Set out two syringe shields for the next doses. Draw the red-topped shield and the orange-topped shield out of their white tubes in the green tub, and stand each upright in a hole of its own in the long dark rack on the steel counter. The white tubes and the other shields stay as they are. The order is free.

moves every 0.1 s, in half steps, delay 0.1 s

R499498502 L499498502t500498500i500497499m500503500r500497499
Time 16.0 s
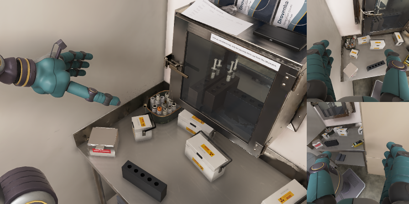C542 R514678220547540579580518443202t500381732i537616735m500616735r463616735e444541184 L449644437569552551557504418202t500620732i537383734m500383734r463383734e335573300

Lt500507496i500485493m500504500r500492496
Lt500486506i500485493m500516505r500492497
Lt500477509i500485493m500516505
Lt500477509i500488494m500516504
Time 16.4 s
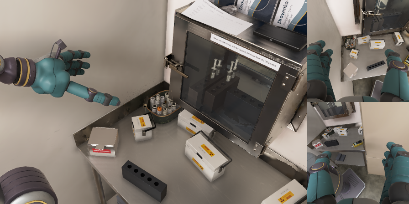C542 R513678220547540579580518443202t500381732i537616735m500616735r463616735e444541184 L449644437569552551557504418187t500611735i537368728m500396738r463375731e335573300

Lt500476508m500516504
Lt500477506m500516503
Lt500482504m500516503
Lt500489502m500516502
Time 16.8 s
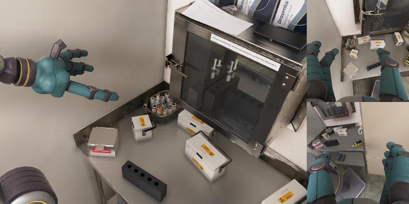C542 R514678220547540579580518443202t500381732i537616735m500616735r463616735e444541184 L449644437569552551557504418147t500588743i537361724m500412742r463375731e335573300

Lt500494501m500516502
Lt500494501m500516501
Lt500495500m500516500
Lt500495500m500516500
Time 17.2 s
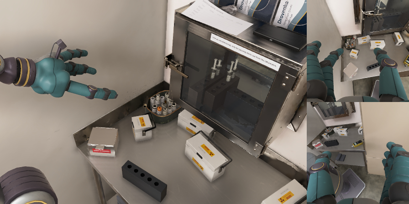C542 R514678220547540579580518443202t500381732i537616735m500616735r463616735e444541184 L449644437569552551557504418119t500579745i537361724m500432744r463375731e335573300

Lt500496500m500516500
Lt500494500m500516499
Lt500492499
Lt500492499m500507498
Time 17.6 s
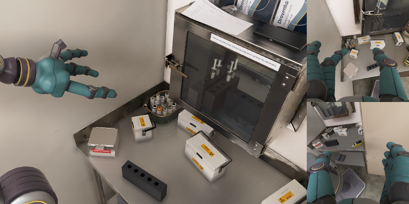C542 R514678220547540579580518443202t500381732i537616735m500616735r463616735e444541184 L449644437569552551557504418095t500574744i537361724m500451743r463375731e335573300

Lt500492499m500505498
Lt500491499m500505498
Lt500491498m500505498
Lt500491498m500505498
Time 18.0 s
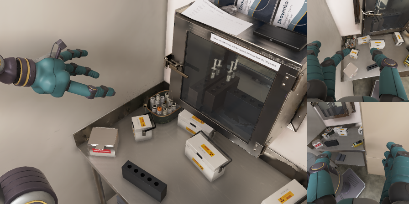C542 R514678220547540579580518443202t500381732i537616735m500616735r463616735e444541184 L449644437569552551557504418077t500563743i537361724m500458741r463375731e335573300

Lt500491498m500505498
L503498502t500491497m500504498
L507502505499500504500t500491497m500504498
L516510509497500508500t500491497m500504498
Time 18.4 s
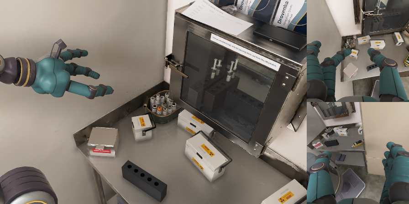C542 R514678220547540579580518443202t500381732i537616735m500616735r463616735e444541184 L449644437569552551557504418061t500552740i537361724m500463738r463375731e335573300

L527522517495500514500t500491497m500504498
R502498501 L538534522495502521500t500491496m500504498
L547546528493504527500t500491496m500503498e581414576
L548554529492504529500t500492496e596414586
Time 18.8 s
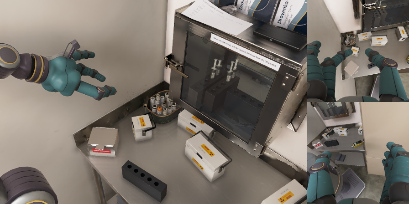C542 R514678220548540579580518443202t500381732i537616735m500616735r463616735e444541184 L456651441561563547555509417044t500540736i537361724m500468735r463375731e348557311

L546560532489504529500t500493496e606418593
L540566533489506529500e612426598
L538574533489508529500
L532582532491510528500
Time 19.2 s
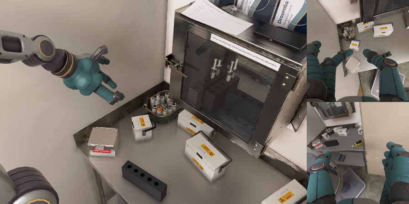C542 R514678220547540579580518443202t500381732i537616735m500616735r463616735e445541184 L465666447548578539549513414036t500533732i537361724m500469735r463375731e371542332

L526588533491510528500
L518594534489510526500
L515598535487512525500
L513598538487514522500
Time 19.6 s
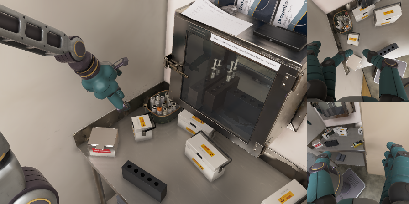C542 R514679220547540579580518443202t500381732i537616735m500616735r463616735e445541184 L470686453535589527538513409036t500533732i537361724m500469735r463375731e393538356

L514592544489514519500
L519584550491512516500
L526574557494512515500
L535566566496512512500
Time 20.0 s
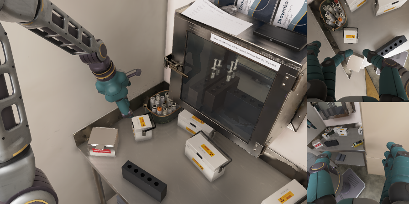C542 R514678220547540579580518443202t500381732i537616735m500616735r463616735e444541184 L474704462526595516527508404036t500533732i537361724m500469735r463375731e417542378

L542560576498512510500
L551554584500512507500
L558548589501514506500
L562542589502514504500
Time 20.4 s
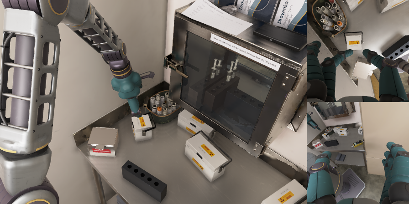C542 R514678220547540579580518443202t500381732i537616735m500616735r463616735e444541184 L485717478521597509517505402036t500533732i537361724m500469735r463375731e441554395

L564536591503512502500
L566530587503510500500
L561524584504510498500
L556522578507510497500
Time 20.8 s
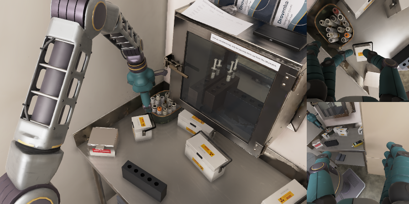C542 R514678220547540578580518443202t500381732i537616735m500616735r463616735e444541184 L498725496520598504508503400036t500533732i537361724m500469735r463375731e455569409

L546516566507508497500
L538512551507506497500
L526504535
L516500523504502498500
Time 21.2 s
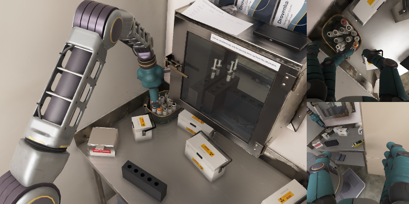C542 R514678220547540578580518443202t500381732i537616735m500616735r463616735e444541184 L506729506520598504503503400036t500533732i537361724m500469735r463375731e461578415

L508494513
L503494507
L500494503504500498500
hold
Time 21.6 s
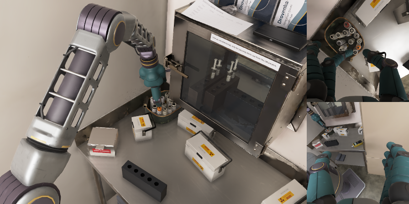C542 R514678220547540579580518443202t500381732i537616735m500616735r463616735e444541184 L508730509520598505503504400036t500533732i537361724m500469735r463375731e463582417

hold
hold
hold
L498494496
L496492495
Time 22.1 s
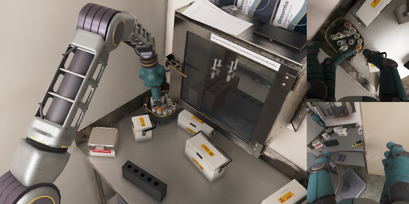C542 R514678220547540579580518443202t500381732i537616735m500616735r463616735e444541184 L508730509521598505503505400036t500533732i537361724m500469735r463375731e462581417

L496492495
hold
hold
hold
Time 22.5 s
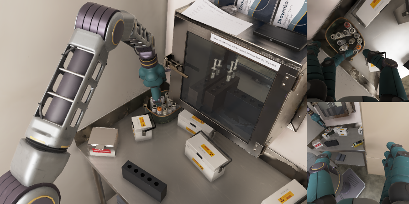C542 R514678220547540579580518443202t500381732i537616735m500616735r463616735e444541184 L508729509521598506503505400036t500533732i537361724m500469735r463375731e462581416

L500504497
L502516497500500503500
L504536498501500506500
L507548497501500506500
L502552497
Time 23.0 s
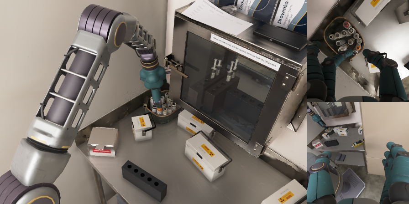C542 R514678220547540579580518443202t500381732i537616735m500616735r463616735e444541184 L509733509519598505503505400036t500533732i537361724m500469735r463375731e464583417

L498544499
L497532498
L497520498
L498514496
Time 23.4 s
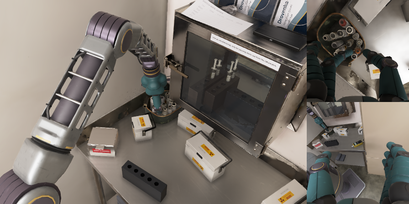C542 R514678220547540579580518443202t500381732i537616735m500616735r463616735e444541184 L509744509518598505502505400036t500533732i537361724m500469735r463375731e467590420

L497512498
L498506499
hold
hold
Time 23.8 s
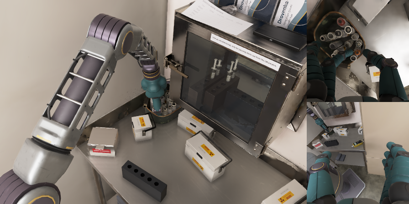C542 R514678220547540579580518443202t500381732i537616735m500616735r463616735e444541184 L509747509518598505502505400036t500533732i537361724m500469735r463375731e467591421

hold
hold
Lt500493500m500513496
hold
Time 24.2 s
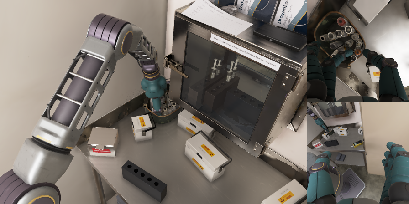C542 R514678220547540579580518443202t500381732i537616735m500616735r463616735e444541184 L509747509518598506503505400035t500533732i537361724m500470735r463375731e467591421

Lm500512497
Lt500496500m500511497
Lt500494500m500512497
Lt500492499
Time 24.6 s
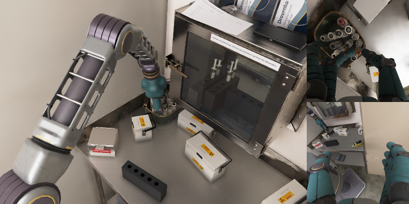C542 R514678220547540579580518443202t500381732i537616735m500616735r463616735e444541184 L509747509518598506503505400021t500529733i537361724m500480732r463375731e467591421

Lt500489498
Lt500488496m500510496
Lt500487495
Lt500487494
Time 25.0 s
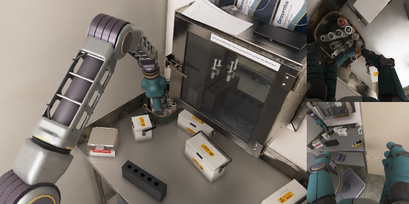C542 R514678220547540579580518443202t500381732i537616735m500616735r463616735e444541184 L509746509518598506503505400020t500526733i537361724m500478733r463375731e467591421

hold
hold
hold
L498486496
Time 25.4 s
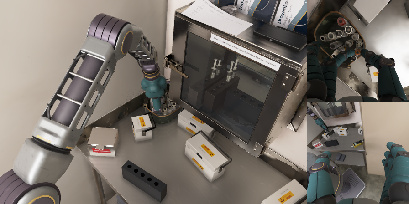C542 R514678220547540579580518443202t500381732i537616735m500616735r463616735e444541184 L509747509518598506503505400019t500524731i537361724m500477733r463375731e467591421

L498476496
L500454497
L500438497
L498416499
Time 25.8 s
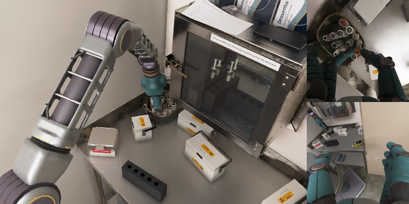C542 R514678220547540578580518443202t500381732i537616735m500616735r463616735e444541184 L509741509518598506503506400019t500524731i537361724m500477734r463375731e467588420

L498404496
L498404496
L496416492
L485432480499502502500
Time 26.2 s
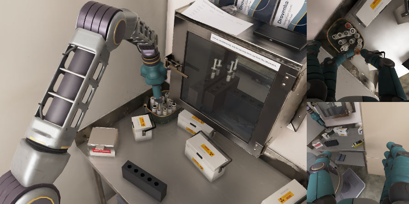C542 R514678220547540579580518443202t500381732i537616735m500616735r463616735e445541184 L509724508518598507503506400019t500524731i537361724m500476734r463375731e463579414

L469446464499504502500
L453462438497506500500
L437472422497506500500
L429484409497508500500
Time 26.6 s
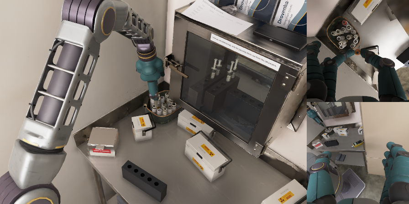C542 R514678221547540579580518443202t500381732i537616735m500616735r463616735e445541184 L502715500518598506500506400019t500524731i537361724m500476734r463375731e457569408

L431490403497508500500
L435496401497510500500
L439496399496510502500
L444496395494510501500
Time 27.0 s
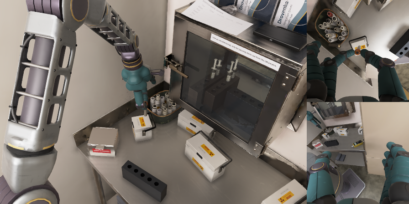C542 R514678220547540579580518443202t500381732i537616735m500616735r463616735e444541184 L489714481519598507494508400019t500524731i537361724m500476734r463375731e444556398

L451496392494512501500
L456496391495512504500
L463496389495514504500
L470498386496514502500
